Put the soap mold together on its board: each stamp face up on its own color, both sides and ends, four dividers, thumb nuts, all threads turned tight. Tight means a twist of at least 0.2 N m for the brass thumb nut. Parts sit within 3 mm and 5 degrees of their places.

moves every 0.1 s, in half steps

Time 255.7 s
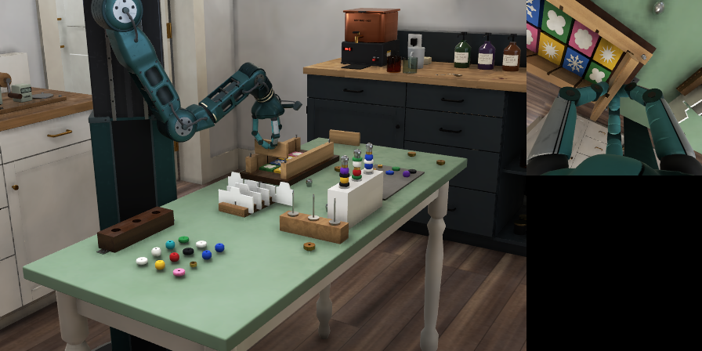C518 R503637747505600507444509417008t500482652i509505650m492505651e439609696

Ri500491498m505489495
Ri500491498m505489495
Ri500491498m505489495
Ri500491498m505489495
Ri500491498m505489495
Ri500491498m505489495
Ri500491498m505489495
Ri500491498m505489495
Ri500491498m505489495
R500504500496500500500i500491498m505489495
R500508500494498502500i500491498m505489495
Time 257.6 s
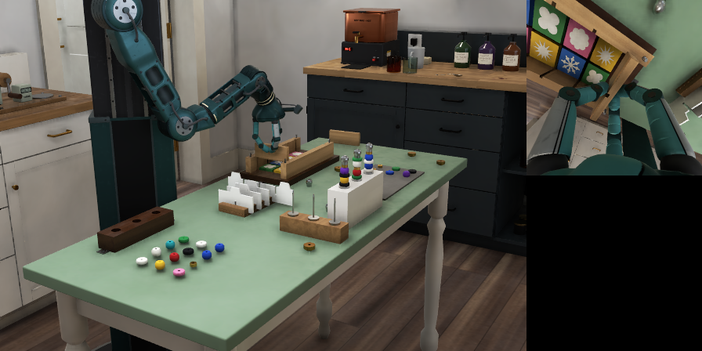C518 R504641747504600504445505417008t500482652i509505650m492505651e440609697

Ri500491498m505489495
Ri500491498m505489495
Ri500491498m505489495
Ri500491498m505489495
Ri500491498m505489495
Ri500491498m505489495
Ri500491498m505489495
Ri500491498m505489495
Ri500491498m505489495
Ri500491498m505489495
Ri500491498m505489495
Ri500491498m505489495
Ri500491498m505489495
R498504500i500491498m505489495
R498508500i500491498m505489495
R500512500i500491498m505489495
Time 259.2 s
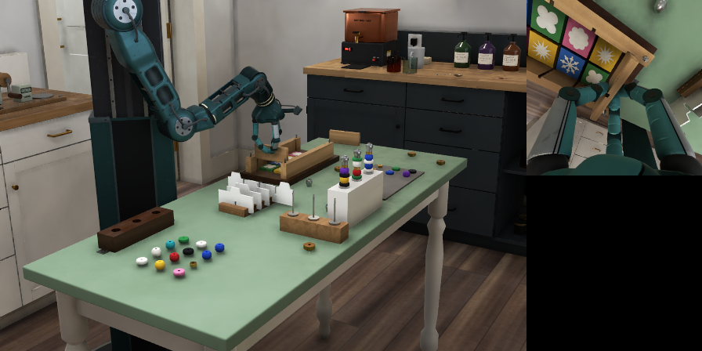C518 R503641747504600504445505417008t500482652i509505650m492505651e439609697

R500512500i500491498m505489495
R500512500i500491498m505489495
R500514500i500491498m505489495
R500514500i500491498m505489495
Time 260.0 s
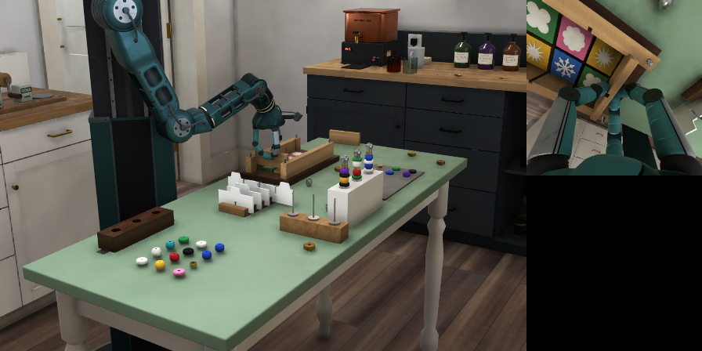C518 R503646747504600504445505417008t500482652i509505650m492505651e438610696

R500514500i500491498m505489495
R500514500i500491498m505489495
R500512500i500491498m505489495
R498512500i500491498m505489495
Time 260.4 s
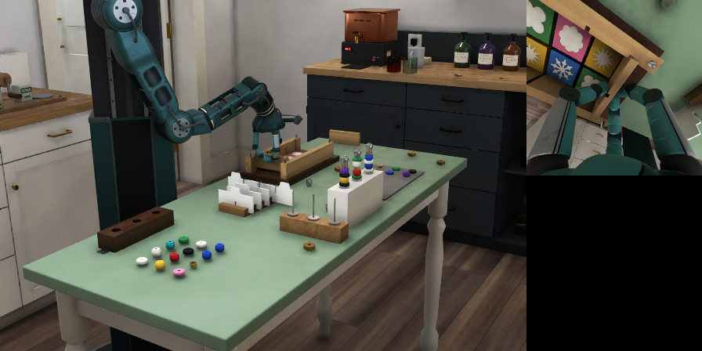C518 R503649747504600504445505417008t500482652i509505650m492505651e438610696

R500514500i500491498m505489495
R500514500i500491498m505489495
R500512500i500491498m505489495
R500508500i500491498m505489495
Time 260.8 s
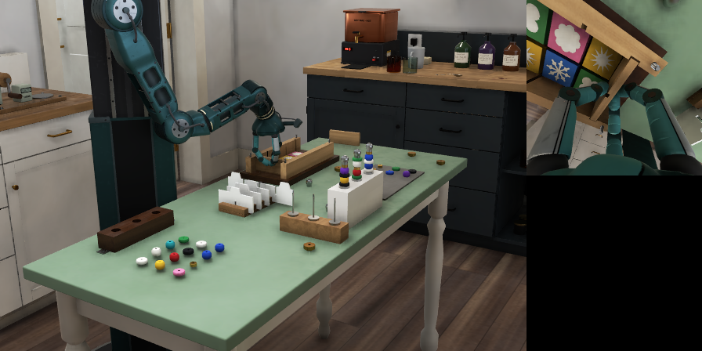C518 R503651747504600504445505417008t500482652i509505650m492505651e437610696

Ri500491498m505489495
Ri500491498m505489495
Ri500491498m505489495
Ri500491498m505489495
Ri500491498m505489495
Rt500513494i499495499m505493497
Rt500505498i500498500m501497499
Rt500499500i501500500m499500500
R500504500t500499500i501501500m499501500
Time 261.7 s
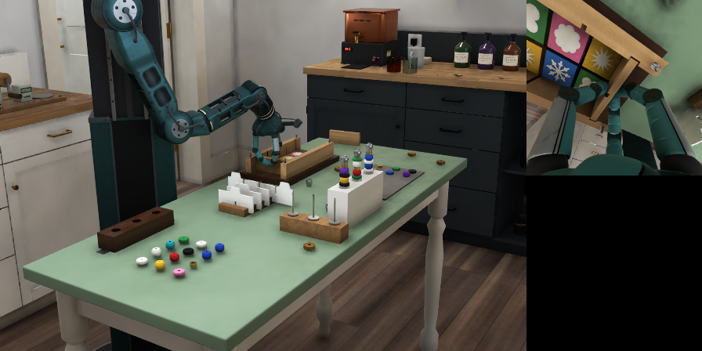C518 R503651747504600504445505417011t500480653i509505650m491505651e437610695

Rt500499500i502501500m498501500
Rt500498499i503502500m497501500
Rt500495499i507504500m492504500
R500502500t500493499i510506501m488507500
Rt500496500i508505502m490506501
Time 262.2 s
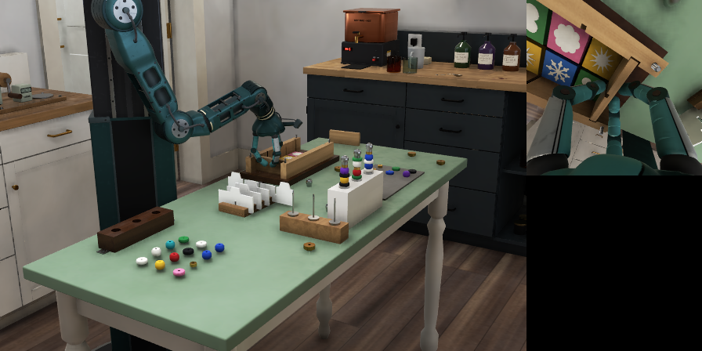C518 R503652747504600504445505417023t500475652i515509650m485509651e437610695

Rt500501500
Rm498501501
Ri501501501
hold
hold
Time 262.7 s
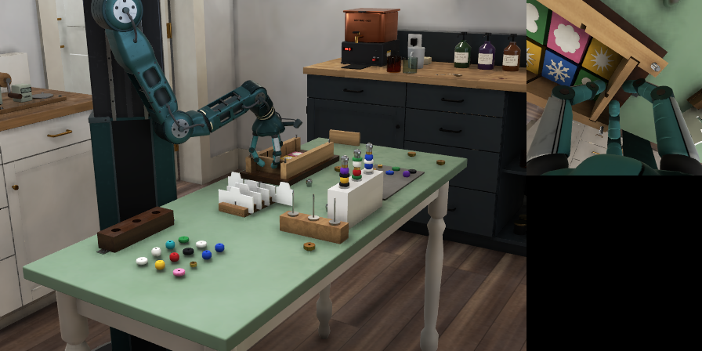C518 R503651747504600504445505417032t500476652i520512652m479512652e437610695

R500492500
R500482500t500498500i502501500m499501500
R500474500
R500472500
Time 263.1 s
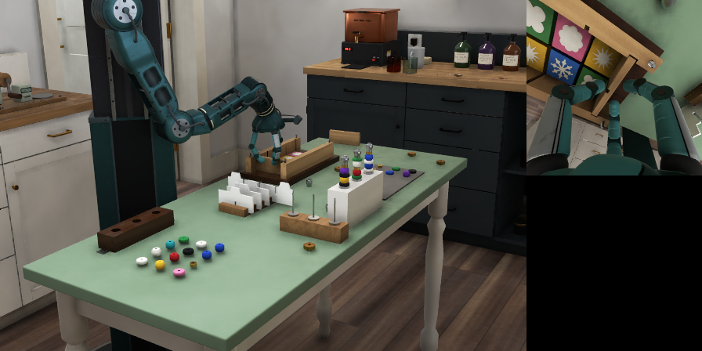C518 R503648747504600504445506417034t500474652i522512653m478512652e438610696

R500478500
R500488500
R500496500
hold
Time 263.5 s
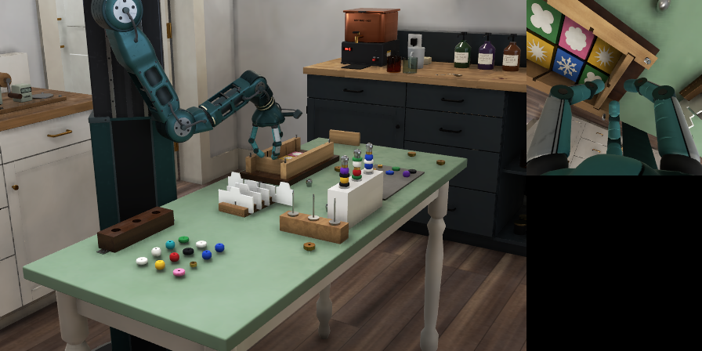C518 R503644747504600504445505417035t500474652i522513653m478513652e439610696

hold
R500498500
R500484500e502482500
R500468500e502464500
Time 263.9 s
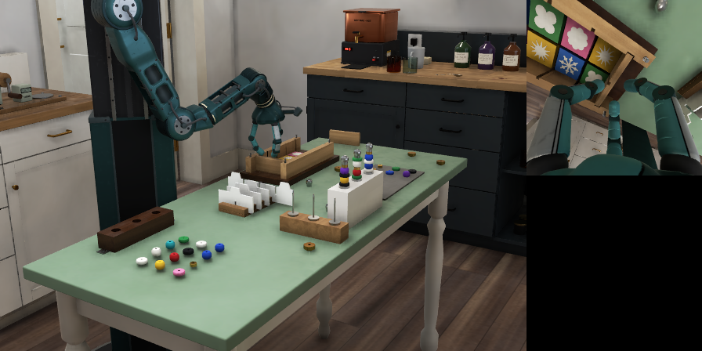C518 R503642747504600504445505417035t500474652i522513653m478513652e439608696

R500462500e502456500
R498466500e502458500
R500476500e502470500
R500492500
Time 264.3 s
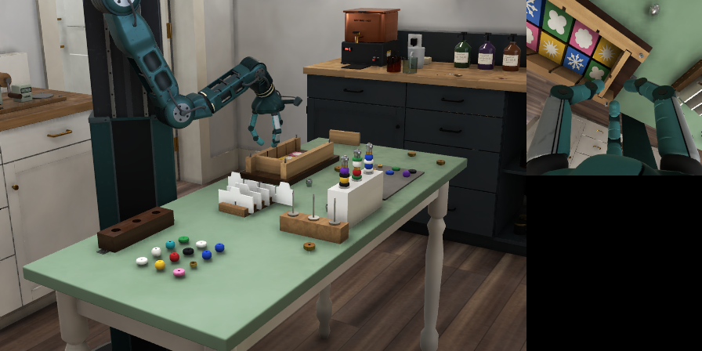C518 R503634747504600504445505417035t500474652i522513653m478513652e439600696

hold
hold
hold
hold
B498500499
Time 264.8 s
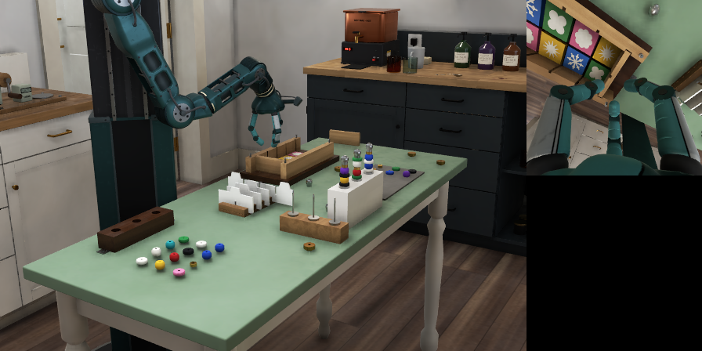C518 R503634747504600504445505417035t500474652i522513653m478513652e439600696

B493500496
B486500491
B479500487
B473500483
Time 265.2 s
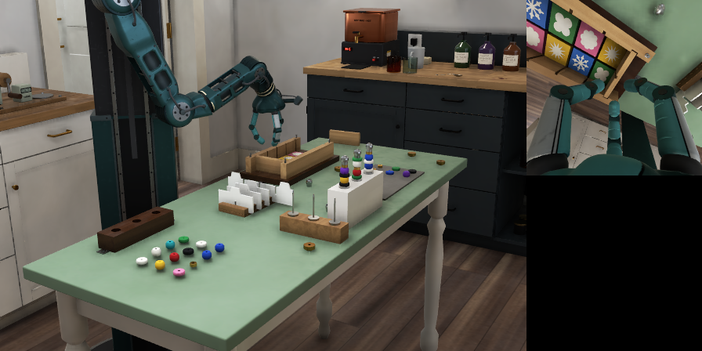C518 R504634751504600504443506418035t500474652i522513653m478513652e438600701

B468501479
B462501475
B456501474
B451501472
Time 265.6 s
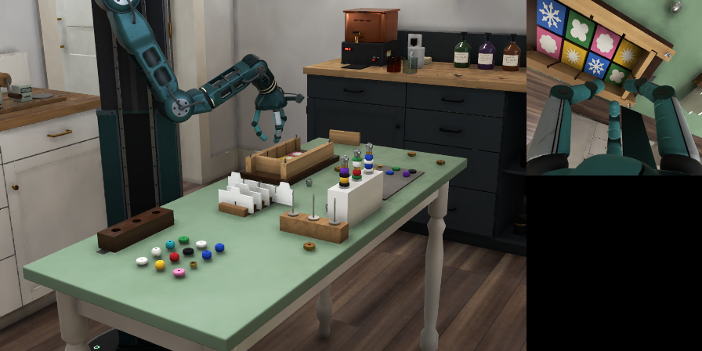C518 R506634759504600504438506422035t500474652i522513653m478513652e437600715

B447502468
R500502502 B442502465
B438502464
B435502462
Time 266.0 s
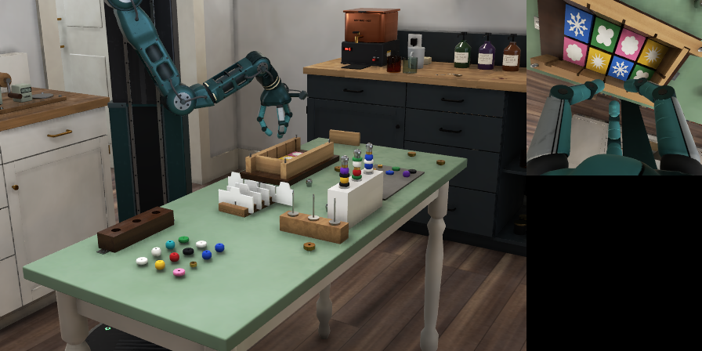C518 R510634774504600503430506429035t500474652i522513653m478513652e437600737

B433503459
B430503458
B429503458
B428503458
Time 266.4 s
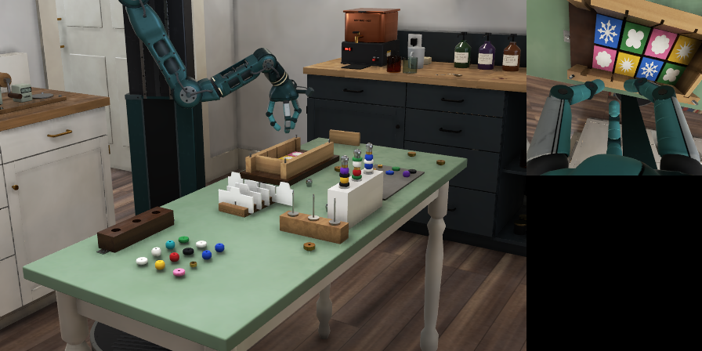C518 R518634792505600503420505440035t500474652i522513653m478513652e440600763

B428503458
B428503458
B429503458
B430503459
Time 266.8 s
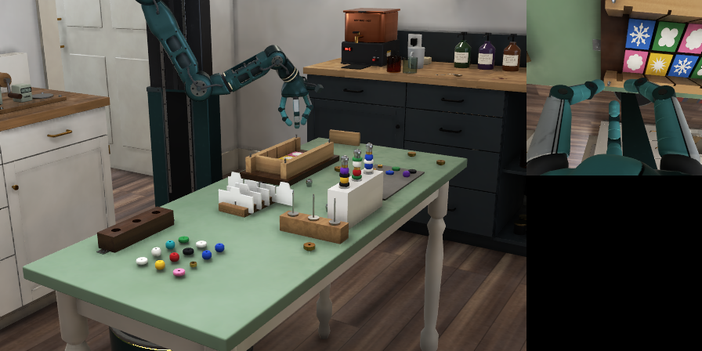C518 R529634808505600502413505451035t500474652i522513653m478513652e446600790

R499502498 B432503460
B435503462
B438503464
B442502467
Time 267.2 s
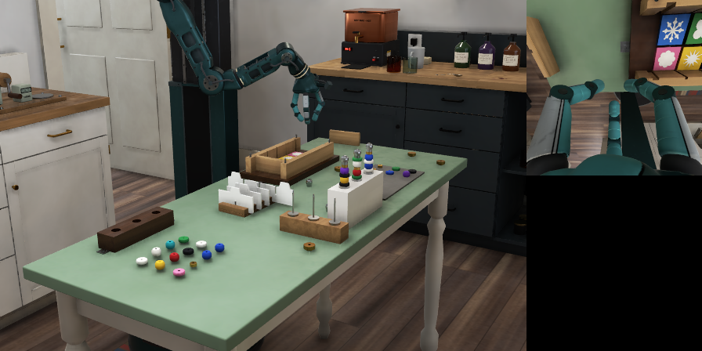C518 R538634822505600500408505461035t500474652i522513653m478513652e455600812

B446502469
B451502471
B456502472
B461502477
